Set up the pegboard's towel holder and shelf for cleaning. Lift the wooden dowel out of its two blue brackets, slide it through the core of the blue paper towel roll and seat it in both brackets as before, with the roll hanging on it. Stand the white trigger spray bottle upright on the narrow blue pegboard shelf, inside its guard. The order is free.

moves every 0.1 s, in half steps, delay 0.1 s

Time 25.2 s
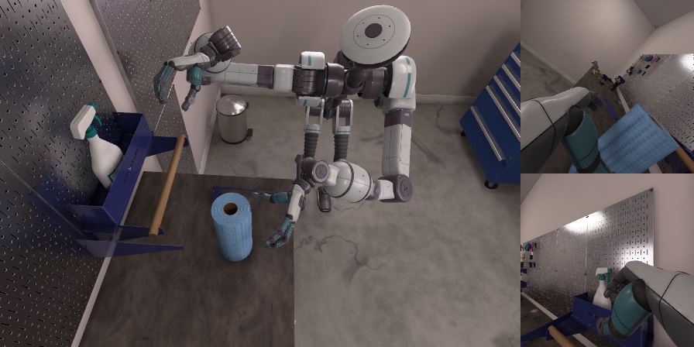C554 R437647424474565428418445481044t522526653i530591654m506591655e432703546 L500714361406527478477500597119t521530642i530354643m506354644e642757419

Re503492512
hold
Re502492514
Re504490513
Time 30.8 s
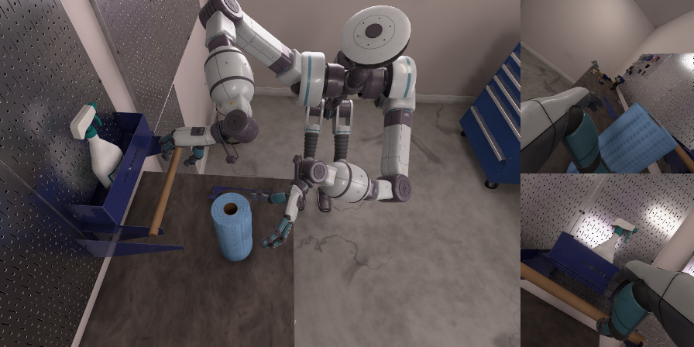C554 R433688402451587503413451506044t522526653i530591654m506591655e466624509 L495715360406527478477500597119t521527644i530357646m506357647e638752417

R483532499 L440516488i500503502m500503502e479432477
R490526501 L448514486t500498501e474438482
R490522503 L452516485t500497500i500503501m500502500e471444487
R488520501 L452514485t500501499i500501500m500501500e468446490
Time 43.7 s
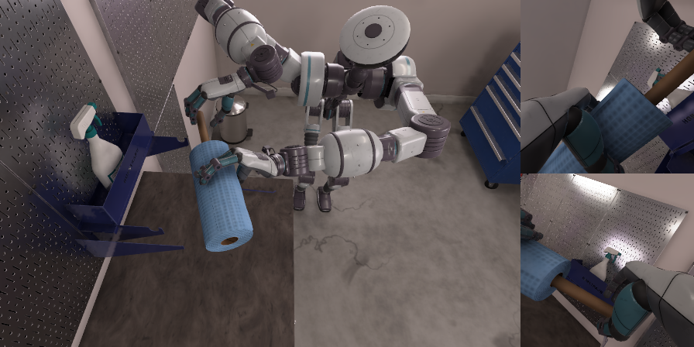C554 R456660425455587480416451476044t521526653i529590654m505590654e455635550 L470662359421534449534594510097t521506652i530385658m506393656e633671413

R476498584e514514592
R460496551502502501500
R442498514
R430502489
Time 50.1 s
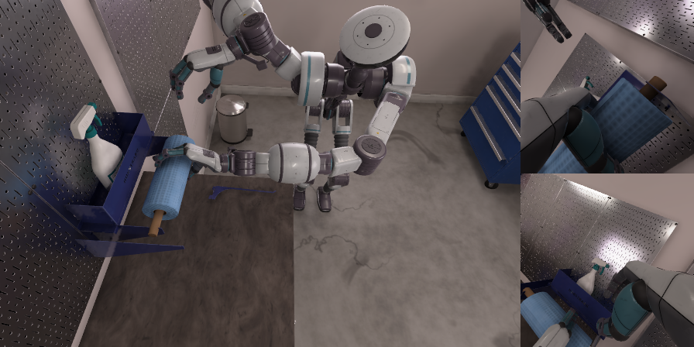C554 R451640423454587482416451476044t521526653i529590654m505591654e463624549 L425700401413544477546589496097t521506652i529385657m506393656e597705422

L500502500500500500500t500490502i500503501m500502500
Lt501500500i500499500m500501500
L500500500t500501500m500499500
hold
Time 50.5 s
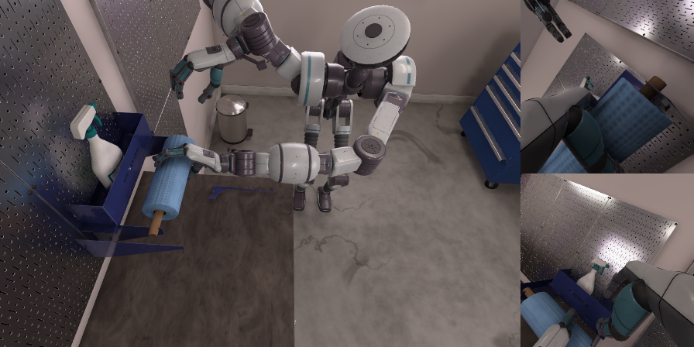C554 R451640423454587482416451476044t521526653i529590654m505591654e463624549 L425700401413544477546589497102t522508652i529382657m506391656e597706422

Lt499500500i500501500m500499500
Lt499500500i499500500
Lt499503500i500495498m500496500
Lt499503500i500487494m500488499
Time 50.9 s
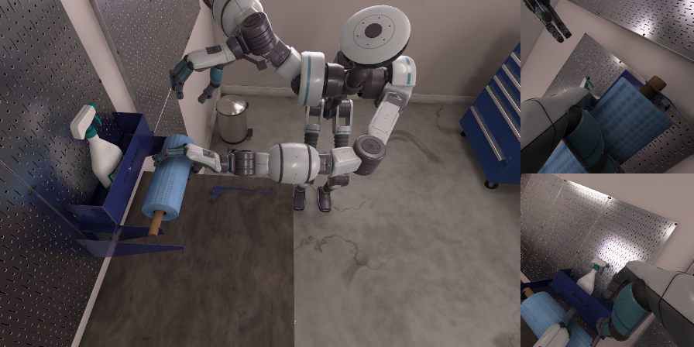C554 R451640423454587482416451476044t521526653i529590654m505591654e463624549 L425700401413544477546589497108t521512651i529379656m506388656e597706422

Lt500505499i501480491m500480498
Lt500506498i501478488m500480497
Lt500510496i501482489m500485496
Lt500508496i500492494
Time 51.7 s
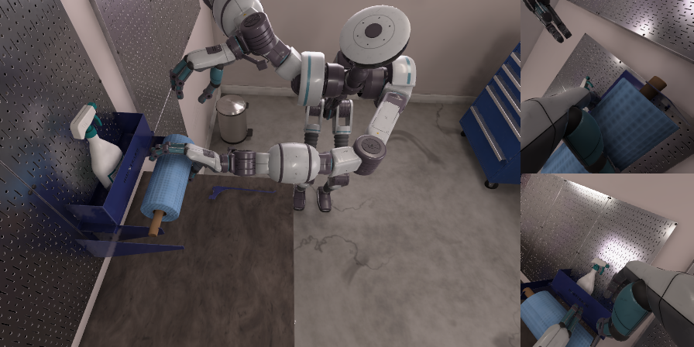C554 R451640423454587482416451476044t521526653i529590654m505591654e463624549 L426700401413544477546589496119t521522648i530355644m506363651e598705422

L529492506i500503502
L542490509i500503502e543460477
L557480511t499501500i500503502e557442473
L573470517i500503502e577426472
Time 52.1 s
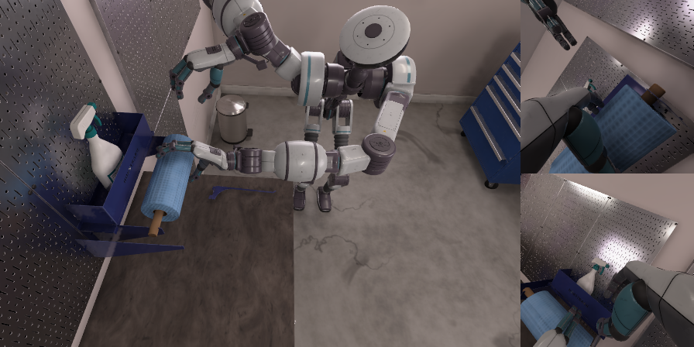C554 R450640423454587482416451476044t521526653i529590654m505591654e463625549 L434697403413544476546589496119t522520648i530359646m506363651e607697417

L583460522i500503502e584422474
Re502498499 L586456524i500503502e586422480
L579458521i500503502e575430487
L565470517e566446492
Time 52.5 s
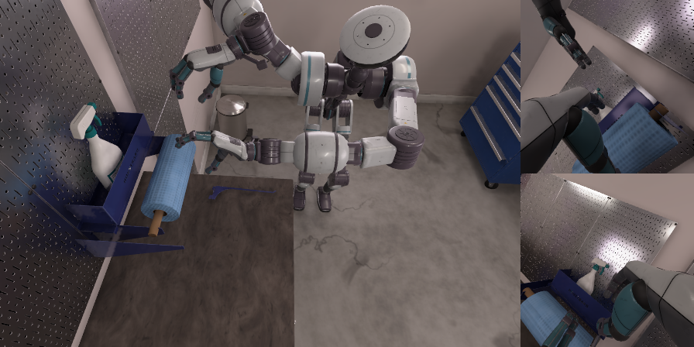C554 R451639423454587482416451476044t521526653i529590654m505591654e464624549 L451689407413543476546589496119t521521648i530362649m506363651e624682413

L541480511
L516490506
hold
L498500501
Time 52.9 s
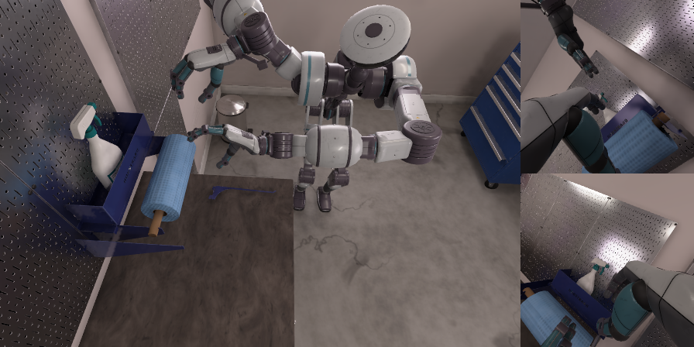C554 R451639423454587482416451476044t521526653i529590654m505591654e464624549 L457686409413544476546589496119t521521648i530363649m506363651e629677412

hold
hold
hold
L500500500
hold
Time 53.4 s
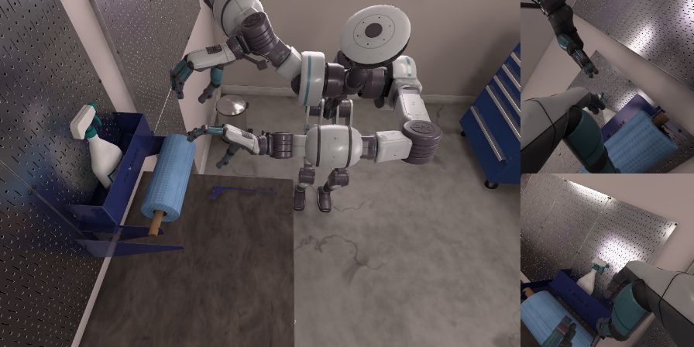C554 R451639423454587482416451476044t521526653i529590654m505591654e464624549 L457686409413544476546589496119t521521648i530363649m506363651e629677412

hold
hold
hold
hold
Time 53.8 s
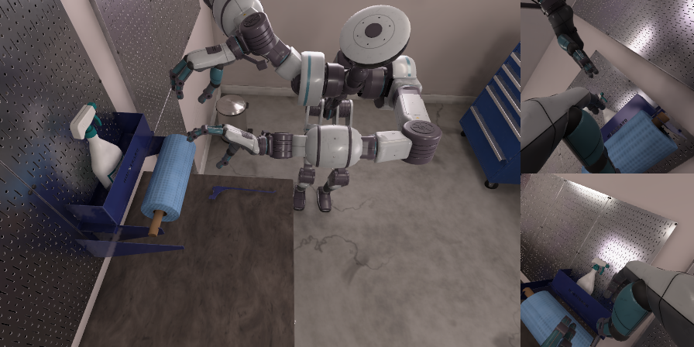C554 R451639423454587482416451476044t521526653i529590654m505591654e464624549 L457686409413544477546589496119t521521648i530363649m506363651e629677412

hold
hold
hold
hold
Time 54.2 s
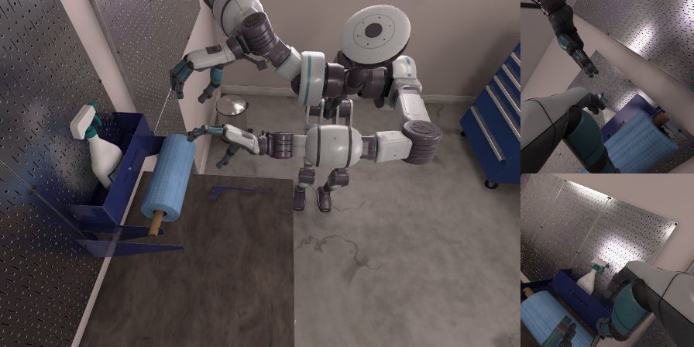C554 R451639423454587482416451476044t521526653i529590654m505591654e463624549 L457686409413544477546589496119t521521648i530363649m506363651e629677412

done
